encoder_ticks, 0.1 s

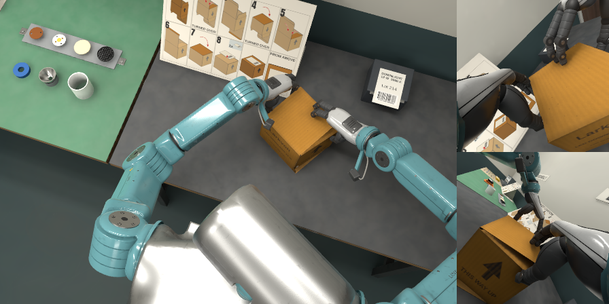R joints 74 43 -95 94 93 -11 -21, 530 -65 959, 22 36 -90, 47 77 43, 71, tips 14 -1 124, 21 83 125, 5 89 126. L joints 43 16 -39 89 30 -64 17, 570 63 940, 8 -15 -99, -90 42 -13, 69, tips 14 -4 124, 25 -88 125, 4 -89 125. Torso joints 368. Base. Camera 10 18 2102, 30 11 -95, 33 -94 0
2895,2532,968,3115,3102,1921,1808,71,14,-1,124,21,83,125,5,89,126,2532,2232,1604,3061,2389,1316,2236,69,14,-4,124,25,-88,125,4,-89,125,368,0,0,2048

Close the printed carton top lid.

2812,2526,1089,3072,3297,1819,1534,56,15,11,125,21,82,125,5,85,126,2504,2229,1593,3115,2320,1286,2318,70,16,-4,124,24,-89,125,4,-88,125,369,0,0,2048
